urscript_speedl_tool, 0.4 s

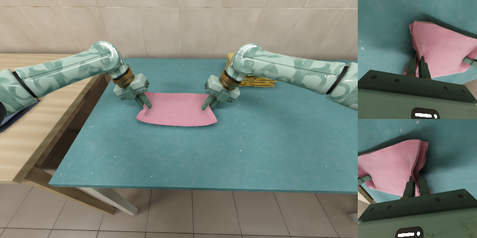R 109 382 395, -41 91 1, 91 41 -3, 12. L -126 382 405, 40 92 -1, 92 -40 -3, 8. Base. Head 0 49. Camera 400, 0 75 66, 100 0 0

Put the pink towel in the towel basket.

speedl(in_tool([0.000, -0.011, -0.017, -0.01, 0.02, -0.01]), a=5) # right
rq_move(241) # right
speedl(in_tool([-0.001, 0.011, -0.017, 0.00, 0.00, 0.00]), a=5) # left
rq_move(245) # left
set_base([0.000, 0.000, 0.000])
set_head([0.00, 0.00])
